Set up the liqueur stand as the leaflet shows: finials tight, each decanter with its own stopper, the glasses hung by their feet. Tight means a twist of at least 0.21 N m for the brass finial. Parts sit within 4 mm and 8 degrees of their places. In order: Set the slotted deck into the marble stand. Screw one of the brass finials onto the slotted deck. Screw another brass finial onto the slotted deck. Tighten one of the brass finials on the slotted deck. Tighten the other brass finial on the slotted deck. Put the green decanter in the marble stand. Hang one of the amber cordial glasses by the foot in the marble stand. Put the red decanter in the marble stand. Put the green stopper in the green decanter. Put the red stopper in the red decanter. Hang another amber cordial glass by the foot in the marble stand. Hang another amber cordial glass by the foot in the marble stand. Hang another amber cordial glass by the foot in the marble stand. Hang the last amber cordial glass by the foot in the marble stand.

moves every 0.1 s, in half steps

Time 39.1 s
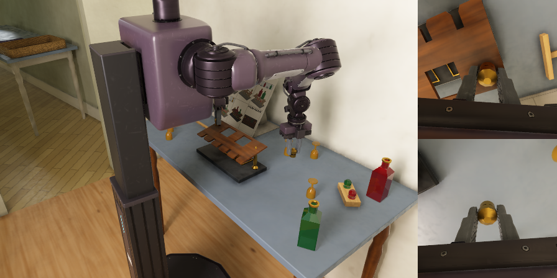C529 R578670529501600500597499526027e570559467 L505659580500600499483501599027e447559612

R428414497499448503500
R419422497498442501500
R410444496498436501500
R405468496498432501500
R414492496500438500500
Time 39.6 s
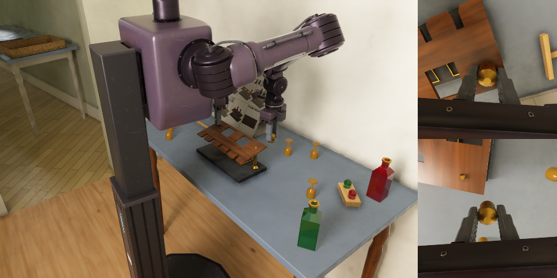C529 R553652528501600500563500578027e569544467 L505659580500600499483501599027e447559612

R428510497500448500500
R454522497500468500500
R478526498501486502500
R493518499501494502500
hold
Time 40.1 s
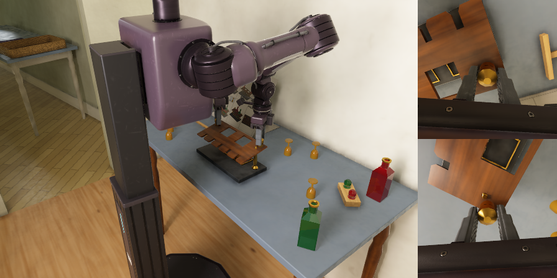C529 R544656528500600500544500590027e567545471 L505659580500600499483501599027e447559612

R499500498
hold
hold
R496502500
R490502502
R488502503
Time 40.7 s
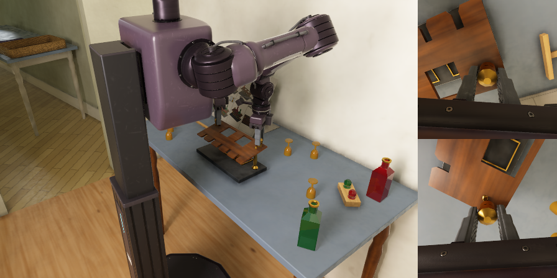C529 R543656528500600500544500590027e567545472 L505659580500600499483501599027e447559612

R490502502
R490502502
R490502502499500498500
R492506501
R496508502
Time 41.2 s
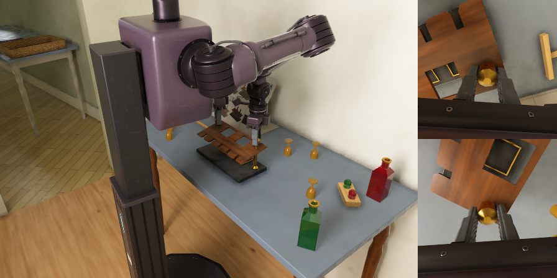C529 R541657529501600500544500590027e566545474 L505659580500600499483501599027e447559612

R499508498
R501508497
R499508498
R499508498
R502508499
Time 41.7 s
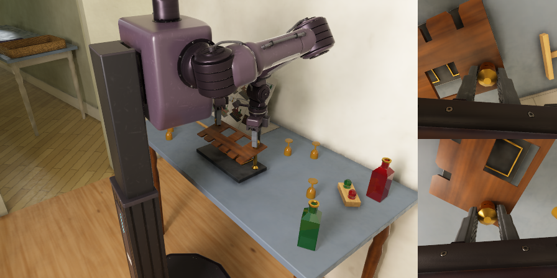C529 R541659529501600500544500590027e566547475 L505659580500600499483501599027e447559612

hold
R500500500
R502500499
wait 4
R502500499500528500500 L499500498500528500500
R499502498500558500500 L501500497500558500500
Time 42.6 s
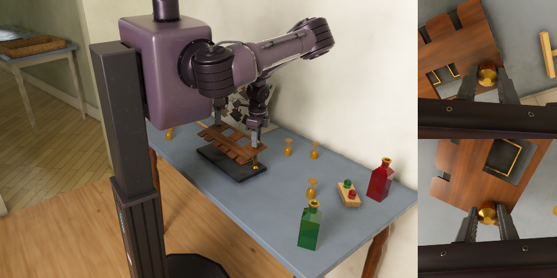C529 R541659529501600499552500586027e566548474 L505659580500600499492501600027e447559612

R499502498500580500500 L501500497500580500500
R499502498501598502500 L501500497499598498500e506490500
R499502498503604501500 L501500497499606498500
R499502498502604499500 L501502497500606500500
R499502498500604500500 L499502498499606498500
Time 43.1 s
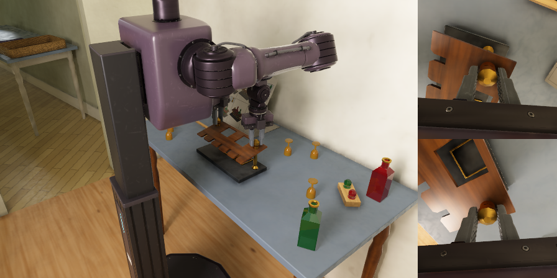C529 R541659529500600500597500523027e569556470 L505659580499600500566501575027e448558612

R497502499500604500500 L499502498499608498500e504490500
R497502499502606499500 L499502498500608500500
R497502499502606499500 L501502497499606498500
R497502499500604500500e501508497 L501502497499606498500e507492501
R497502499500604500500e499498503 L501502497499606498500
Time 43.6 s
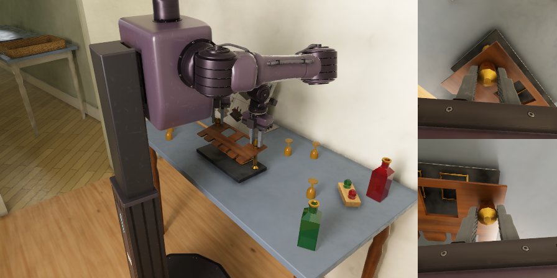C529 R541659529500600500564500423027e570563468 L505660580499600500596501472027e450555612

R497502499500606500500e500504500 L501502497499608498500e498502501
R497502499500606500500e500500500 L501502497499608498500
R497502499500604500500e499500503 L501502497499608498500
R497502499500604500500e499498503 L501502497499606498500
R497502499500606500500e499500503 L501502497497606499500e494510500
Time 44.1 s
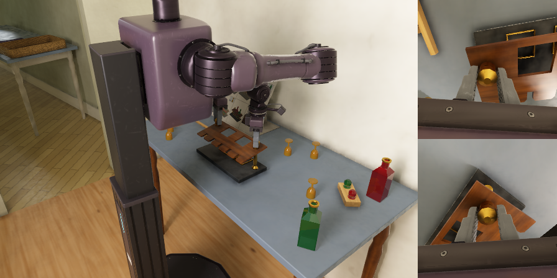C529 R541659529500600500469500405027e570563468 L505660580500600501526501403027e450554612

R497502499500604500500e499498503 L501502497497606499500
R498502501500604500500e500502500 L501502497497606499500
R498502501500606500500e499500503 L501502497499608498500
R498502501500606500500e500502500 L501502497497608499500e496510502
R498502501502606499500e499498503 L501502497498608501500
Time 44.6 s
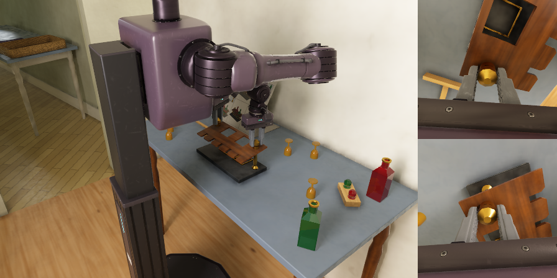C529 R541659529500600499403500476027e570563468 L505660580500600500430500428027e449555612

R498502501502604499500e500502500 L501502497499606498500
R498502501500602500500 L501502497497604499500
R498502501502594499500 L501502497498596501500
R500502500502580499500e500520494 L501502497500580500500
R500502500500546500500 L501502497499546498500
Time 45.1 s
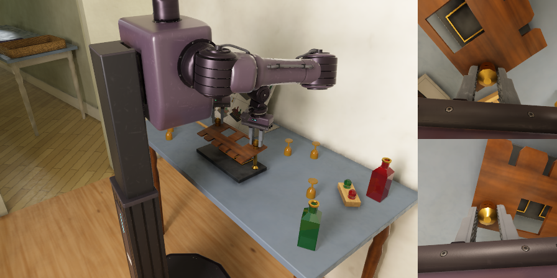C529 R541659529500600500421500562027e570567466 L505660580500600500401500512027e450554612

R500502500500516500500 L501502497500516500500
hold
hold
R499500498500500500500 L499500498500500500500
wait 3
R499502498500500500510 L499502498500500500510
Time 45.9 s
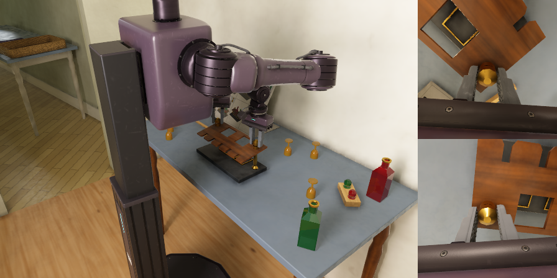C529 R541659529500600499426500568027e570567466 L505660580500600500402500520027e450554612

hold
hold
hold
R499502498500498500500 L499500498500498500500
R499502498502476499500 L499500498500476500500
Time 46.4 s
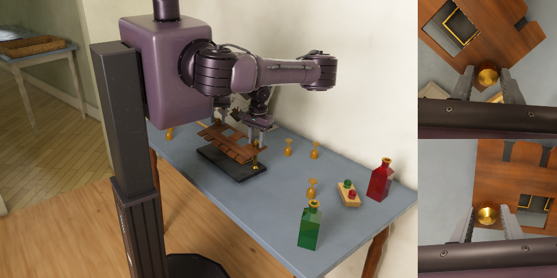C529 R541660529500600500424500565037e570568466 L505660580500600500401500517037e450554612

R497502499502450499500 L498502496500450500500
R499502498500426500500 L498502496500424500500
R499500498500408500500e499474509 L499502498500406500500
R499500498500400500500 L500502500502398499500
R497502497500398500500 L499500498502396499500
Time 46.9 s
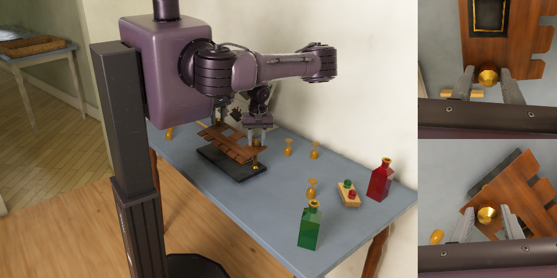C529 R541660529500600500400500491037e570562468 L505660580500600500420500439037e449556612

R498502496500396500500e496468512 L498500496500394500500e500504500
R499500498500398500500 L497502499500394500500
R499500498500398500500 L500500500500396500500
R499500498500398500500 L499500498501396502500
R499500498500398500500e494466511 L498502496501394502500
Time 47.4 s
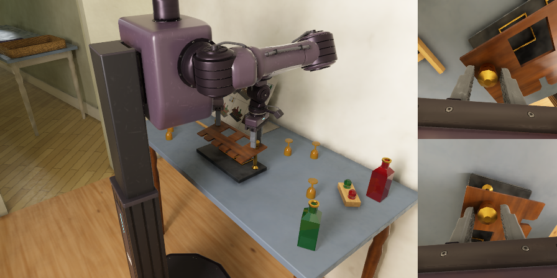C529 R541659529500600500452500412037e569555471 L505660580500600500509500400037e448558612

R499502498500396500500 L498502496502394499500e500504500
R499502498500396500500 L499500498502396499500
R499500498502398499500 L499500498500396500500
R498502496502398499500 L498502496500396500500
R499500498500398500500e483464518 L498502496500394500500e500504500
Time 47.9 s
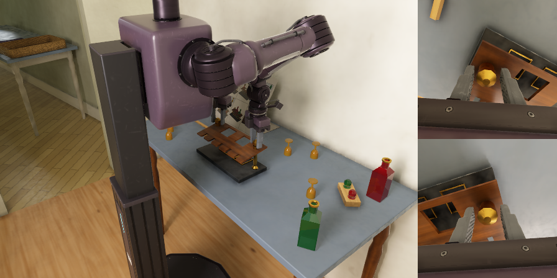C529 R540660529500600500548500412037e566546475 L505660580500600500589500454037e447561612

R499500498500398500500 L499502498501394502500
R499500498500396500500 L499500498501396502500
R499502498500396500500e481468517 L498500496500396500500
R499502498500398500500 L499500498500394500500
R499500498500398500500e489484509 L497502499500394500500e500502500
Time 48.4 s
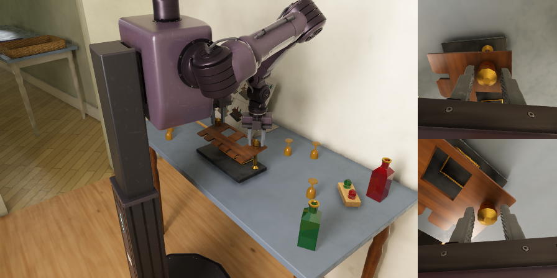C529 R541660529501600500600499491037e560537480 L505660580500600500586501551037e446562612

R497500499500398500500e500500500 L499502498500394500500
R499502498501398502500e500498500 L501500497501396502500
R501502497501398502500e500498500 L499500498501396502500
R499500498500396500500e503504497 L499502498500394500500
R497500499500396500500e500500500 L497502499500394500500
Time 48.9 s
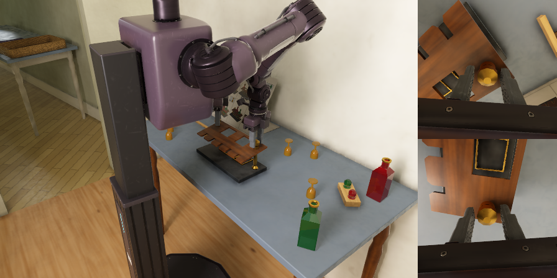C529 R540660529500600500562500579037e560536480 L505660580500600499502501600037e445563612

R499502498500406500500e500500500 L497500499501404502500
R499502498502420499500 L499500498501418502500
R499502498500448500500 L500502496500448500500
L499500498502480499500
L499500498
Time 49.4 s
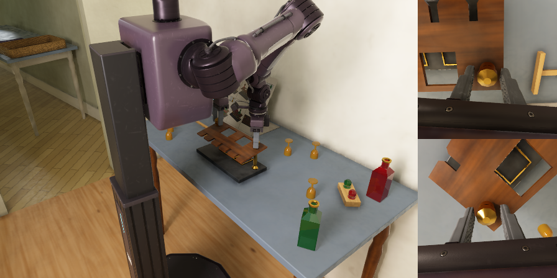C529 R541660529500600500517500599037e559535481 L505660580500600500453500588037e445564612

R498502496500500500463 L500500496500500500463
hold
hold
hold
hold
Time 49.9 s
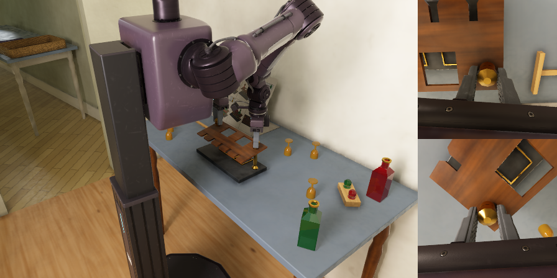C529 R541660529500600499516501599027e559535481 L505660580500600500453500588027e445564612

hold
R500500500502502499500 L500502496500502500500
R500500500502522499500 L500502496499522498500
R500500500502550499500 L500502496499550498500
R499500498502576499500 L500502496500576500500
R499500498502594499500 L501502497500594500500
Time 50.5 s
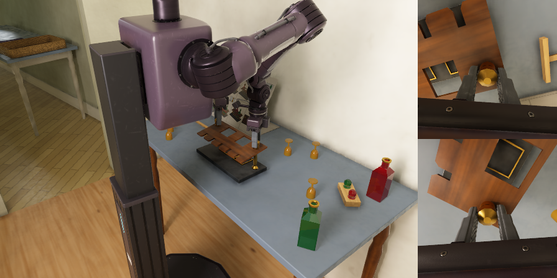C529 R541660529500600500550500587027e561538479 L505660580500600500486500599027e445564612

R499500498502604499500 L499502498497604499500e504488500
R499500498502606499500 L499502498497606499500
R499500498500606500500 L499502498500606500500
R499500498500606500500 L499502498500606500500
R499500498502606499500 L499502498499606498500
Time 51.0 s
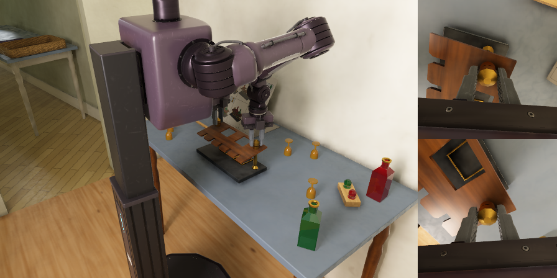C529 R541660529500600500600500504027e566548474 L505660580499600500576500565027e446562612

R499500498500604500500 L499502498499606498500
R497502499500606500500 L500502500500606500500e505490502
R497502499502606499500 L502502499500606500500
R497500499500606500500e507526491 L502502499499606498500
R497500499500606500500 L502502499499604498500
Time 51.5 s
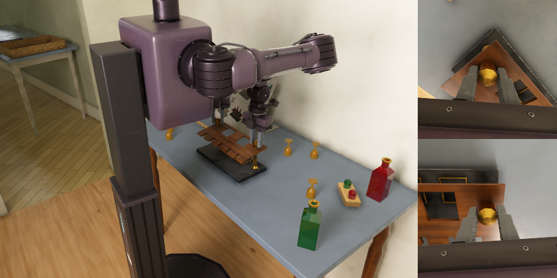C529 R541660529500600500565500424027e569557470 L505660580499600500598501479027e447561612

R497500499500606500500 L502502499499606498500e504490500
R497502499500606500500 L502502499499606498500
R497502499500606500500 L502502499499606498500
R497502499500606500500e500512496 L502502499499606498500
R497502499500606500500e500500500 L504502498499606498500
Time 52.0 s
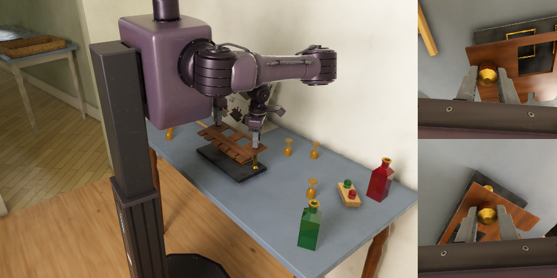C529 R541660529500600500459500409027e570564468 L505660580500600501524501403027e448559612

R497502499500606500500e501492502 L504502498499606498500
R497502499500606500500e500498500 L503502497499604498500e505492502
R497502499500606500500e500498500 L503502497497606499500
R498502501502606499500e500500500 L503502497497606499500
R498502501502606499500e501502497 L503502497497606499500
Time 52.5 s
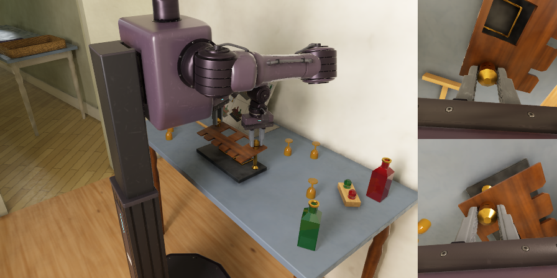C529 R541660529500600499403500477027e570563468 L505660580500600501438500421027e449557612

R498502501500606500500e500500500 L503502497497606499500
R498502501500604500500 L503502497499604498500
R498502501502596499500 L503502497499596498500
R498502501502584499500e500518494 L501502497498584501500e508488499
R500502500500554500500 L500502496500554500500
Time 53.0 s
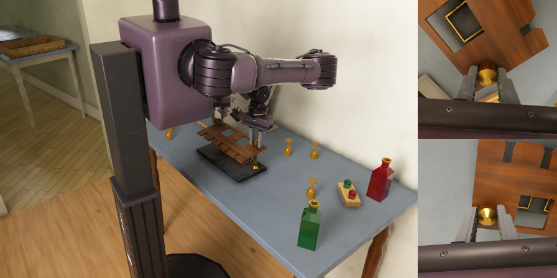C529 R541660529500600500425500567027e570567467 L505660580500600500400500505027e450554612

R500502500500520500500 L500502496499520498500
R500500500502504499500
hold
hold
R500500500500500500510 L500502496500500500510
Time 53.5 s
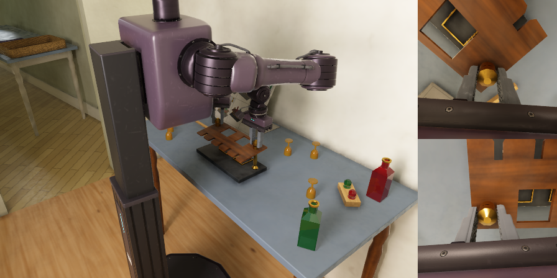C529 R541660529500600500438500578027e570567466 L505660580500600500402500522027e450554612

hold
R500500500502498499500
hold
L499500498
hold
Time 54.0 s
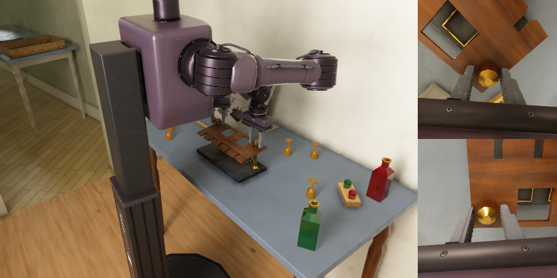C529 R541660529500600500437500578037e570567466 L505660580500600500402500522037e450554612

R497502497500498500500 L499500498500496500500
R498502496500478500500 L499502498500476500500
R498502496500452500500 L499502498500452500500
R499502498500424500500 L499502498500426500500
R499502498500404500500e499474509 L497500499500406500500
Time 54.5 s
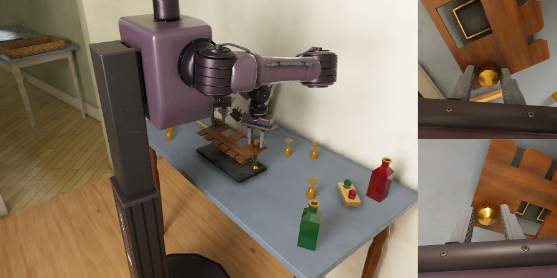C529 R541660529500600500410500543037e570565467 L506660580500600500402500478037e450555612

R499500498500396500500 L497500499500396500500
R497500499500394500500e497468514 L499502498500394500500
R497502499500394500500 L499502498502394499500e502502499
R499500498500394500500 L499500498501394502500
R501500497500394500500 L501500497500394500500
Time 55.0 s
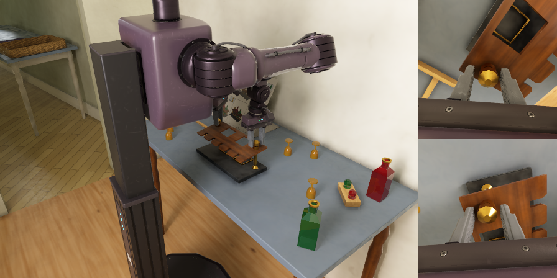C529 R541660529500600499416500446037e569556471 L506660580500600500467500405037e449557612

R500504496500394500500 L497504497500394500500
R499500498502394499500e492468512 L497500499501394502500
R497500499500396500500 L499500498501396502500
R499500498500396500500 L499500498502396499500e500502500
R499502498501394502500 L499500498502394499500
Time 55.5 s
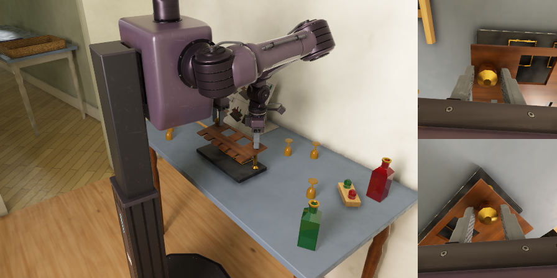C529 R541660529500600500501500400037e567548474 L505660580500600500563500422037e447559612

R499500498500394500500e485464517 L501500497500394500500
R499500498502394499500 L498502496501394502500
R499502498500394500500e482464518 L499502498501394502500
R499502498500394500500 L499502498500394500500
R499500498500394500500 L497500497500394500500
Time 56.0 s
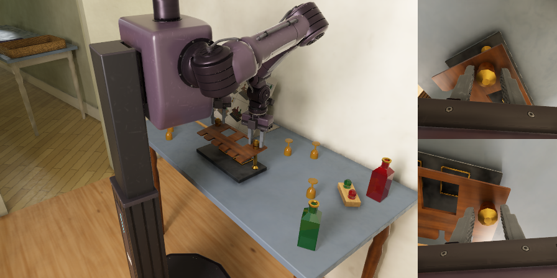C529 R541660529500600500586500449037e562539479 L505660580500600500599500513037e447561612

R498500496500394500500e487482510 L498500496500396500500
R499502498500396500500e501498497 L499502498501396502500
R499502498501396502500 L499502498501394502500
R499502498501394502500e498496501 L501500497500394500500e500502500
R499500498500394500500e505506496 L499500498502394499500
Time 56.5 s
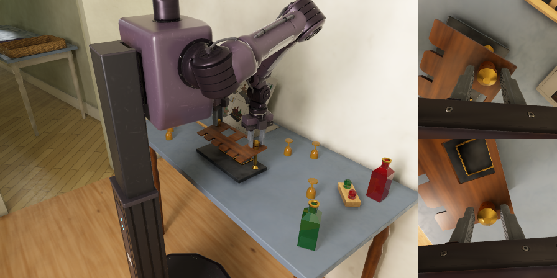C529 R541660529500600500589500546037e560536481 L506660580500600499542500591037e446563612

R499500498500394500500e500500500 L497500499501394502500
R499502498502394499500e500498500 L498502496501396502500
R499502498502404499500e505504496 L499502498500404500500
R499502498500418500500e502502499 L499500498500416500500
R499502498500446500500 L499500498500446500500
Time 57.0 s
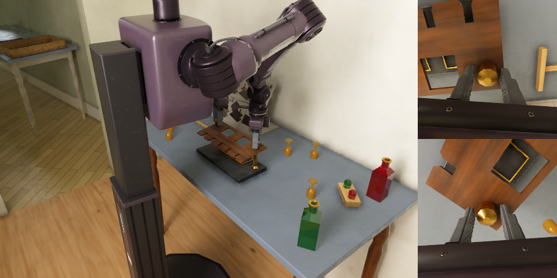C529 R541660529500600500521500598037e560537480 L505660580500600499456500590037e445564612

hold
R498500496
R498500496500500500463 L499502498500500500463
hold
hold
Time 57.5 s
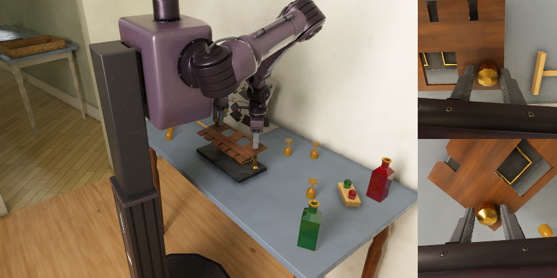C529 R541660529500600500517500599036e560536481 L505660580500600499453501588036e445564612

L498500496
hold
hold
R499502498500502500500 L498500496500502500500
R499502498500522500500 L498500496500522500500
R499502498500550500500 L498500496500550500500
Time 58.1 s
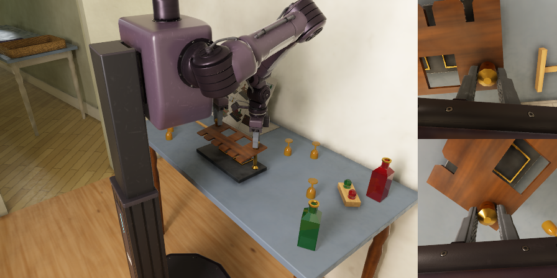C529 R541660529500600500529500596027e560536480 L505660580500600499464500593027e445564612

R499502498500576500500 L498500496500576500500
R499502498500594500500 L498500496500594500500
R499502498500604500500 L498500496500602500500
R499502498500606500500 L499500498499606498500e504490500
R499502498500606500500 L499500498499606498500
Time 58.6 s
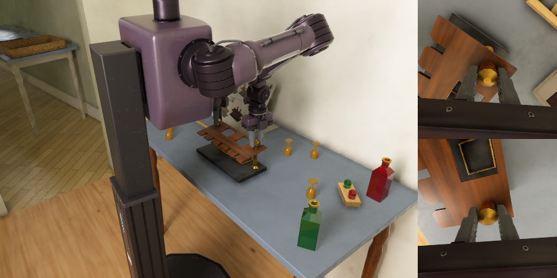C529 R541660529500600500594500534027e565545475 L505660580500600500553500585027e446563612

R499502498500606500500 L499500498500606500500
R499502498500606500500 L499500498500606500500
R499502498500606500500e510528487 L500500500499606498500e506488500
R497502499500606500500 L500500500499606498500
R497502499500606500500 L500500500500606500500
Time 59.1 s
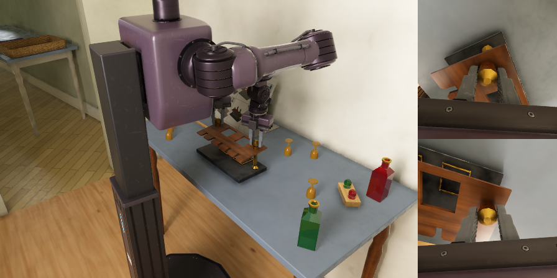C529 R541660529500600500578500438027e568554471 L505660580499600500600501500027e447561612

R497502499500606500500 L500500500500604500500
R497502499500604500500 L502500499499604498500
R497502499500606500500e503526490 L502500499499606498500e504492500
R497502499500606500500 L502500499499606498500
R497502499500606500500 L502500499499606498500
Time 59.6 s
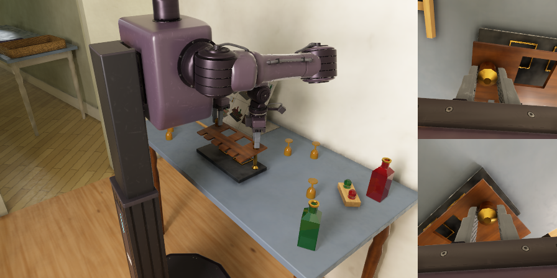C529 R541660529500600500488500401027e570563468 L505660580499600500553501415027e448560612

R497502499500606500500e499506498 L504500498499606498500e505492502
R497502499500606500500e500500500 L504500498499606498500
R497502499500606500500e499496503 L504500498499606498500
R497502499500606500500e500500500 L504500498497606499500
R498502501500606500500e500492504 L503500497497606499500
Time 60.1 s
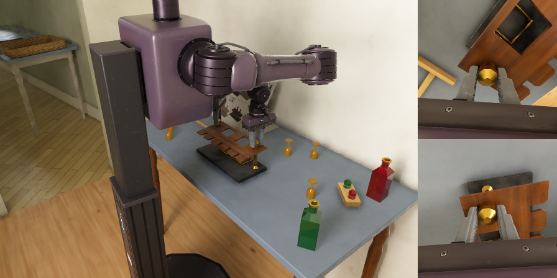C529 R541660529500600500414500449027e570564468 L505660580500600501465501406027e449557612

R498502501500606500500 L503500497497606499500e504490498
R498502501502606499500e500500500 L503500497497606499500
R498502501502606499500e500500500 L503500497497606499500
R498502501502606499500 L502500495497604499500
R498502501502598499500 L502500495499596498500
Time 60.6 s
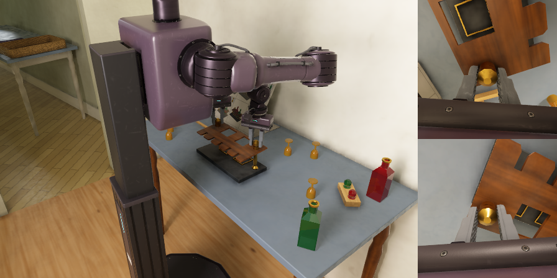C529 R541660529500600500416500554027e570565467 L505660581500600500401500488027e449555612

R500502500500584500500 L502500495499584498500
R500502500500554500500 L502500495498554501500
L500500496500520500500
R500502500502504499500 L500500496499504498500
hold
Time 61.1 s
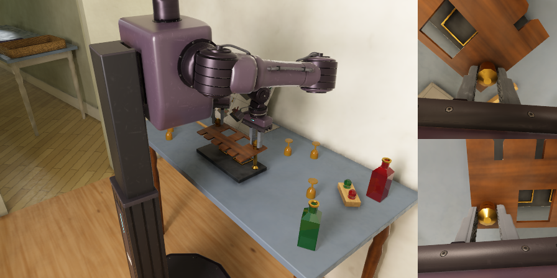C529 R541660529500600500438500578027e570569466 L505660581500600500402500522027e450555612

hold
R500502500500498500510 L500500496500500500510
hold
hold
hold
